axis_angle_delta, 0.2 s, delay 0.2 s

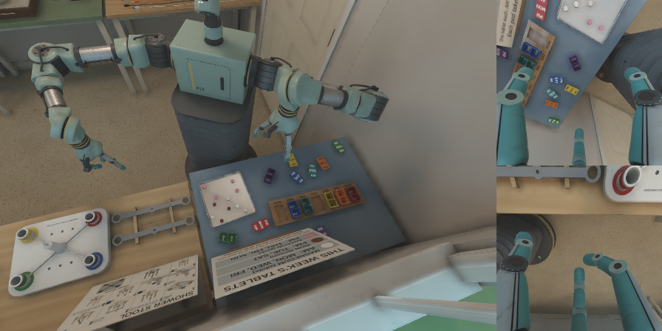R 443 -366 99, 0 0 -100, 1 -100 0, 62, tips 0 -85 146, 13 8 147, -14 8 147. L 274 303 295, 0 0 -100, 0 -100 0, 142, tips 0 82 147, 71 -41 147, -71 -41 147. Base. Camera 759 252 959, -47 -4 -88, -22 97 7

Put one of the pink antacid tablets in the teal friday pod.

right position: 0.0 0.0 0.0; gripper: 6.1; thumb: 0.0 0.1 0.0; index: 0.0 0.0 0.0; middle: 0.0 0.0 0.0
left position: 2.2 -2.2 -4.4; rotation: 0.00 0.01 1.00 5.4; gripper: 11.3; thumb: 0.0 -1.6 0.0; index: -1.8 1.0 0.0; middle: 1.7 1.0 0.0
base: 0.0 0.0 0.0
